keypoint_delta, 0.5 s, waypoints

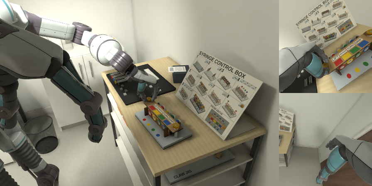R -145 195 240, 0 100 0, 99 0 -14, 119, tips 21 -14 152, 30 130 154, 6 130 155. L 4 626 913, -1 100 0, -94 0 -35, 17, tips 22 -39 152, 34 -76 154, 9 -77 153. Base. Camera 729, -4 54 84, 100 7 0

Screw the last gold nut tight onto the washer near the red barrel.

R500499501500501500500501500 L499500503516500521483500475t501472491i497513496m499513495 B500500500
